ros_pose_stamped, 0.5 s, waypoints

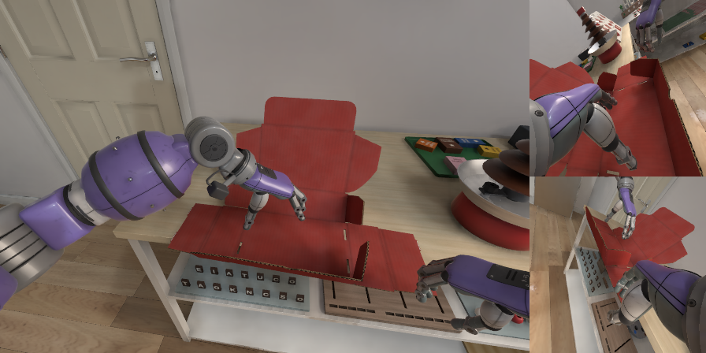R 415 -250 803, 8 7 -99, 70 71 10, 36, tips 15 22 124, 21 74 126, 4 72 125, -13 72 122. L 544 36 832, 2 -2 -100, -37 93 -2, 96, tips 15 12 123, 21 -106 124, 4 -105 126, -13 -107 121. Base. Camera 205 11 1197, 80 11 -60, 13 -99 0
right_pose: {position: {x: 0.4149, y: -0.2496, z: 0.8026}, orientation: {x: 0.381, y: 0.923, z: 0.048, w: 0.022}}
right_gripper: {position: 0.0360}
right_thumb: {thumb_x: 0.0148, thumb_y: 0.0221, thumb_z: 0.1245}
right_index: {index_x: 0.0208, index_y: 0.0743, index_z: 0.1257}
right_middle: {middle_x: 0.0043, middle_y: 0.0718, middle_z: 0.1254}
right_ring: {ring_x: -0.0125, ring_y: 0.0721, ring_z: 0.1218}
left_pose: {position: {x: 0.5436, y: 0.0364, z: 0.8324}, orientation: {x: -0.187, y: 0.982, z: -0.011, w: 0.006}}
left_gripper: {position: 0.0960}
left_thumb: {thumb_x: 0.0150, thumb_y: 0.0120, thumb_z: 0.1230}
left_index: {index_x: 0.0210, index_y: -0.1059, index_z: 0.1241}
left_middle: {middle_x: 0.0042, middle_y: -0.1053, middle_z: 0.1259}
left_ring: {ring_x: -0.0127, ring_y: -0.1069, ring_z: 0.1214}
base: {forward: 0.0000, left: 0.0000, turn_left: 0.000}

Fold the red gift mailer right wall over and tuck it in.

right_pose: {position: {x: 0.3664, y: -0.2610, z: 0.7486}, orientation: {x: 0.408, y: 0.902, z: 0.127, w: 0.058}}
right_gripper: {position: 0.0322}
right_thumb: {thumb_x: 0.0153, thumb_y: 0.0228, thumb_z: 0.1244}
right_index: {index_x: 0.0208, index_y: 0.0698, index_z: 0.1251}
right_middle: {middle_x: 0.0043, middle_y: 0.0696, middle_z: 0.1249}
right_ring: {ring_x: -0.0125, ring_y: 0.0704, ring_z: 0.1219}
left_pose: {position: {x: 0.4938, y: 0.0440, z: 0.8539}, orientation: {x: -0.335, y: 0.942, z: -0.033, w: 0.011}}
left_gripper: {position: 0.0957}
left_thumb: {thumb_x: 0.0151, thumb_y: 0.0112, thumb_z: 0.1233}
left_index: {index_x: 0.0211, index_y: -0.1057, index_z: 0.1242}
left_middle: {middle_x: 0.0040, middle_y: -0.1058, middle_z: 0.1258}
left_ring: {ring_x: -0.0126, ring_y: -0.1065, ring_z: 0.1212}
base: {forward: 0.0000, left: 0.0001, turn_left: 0.000}
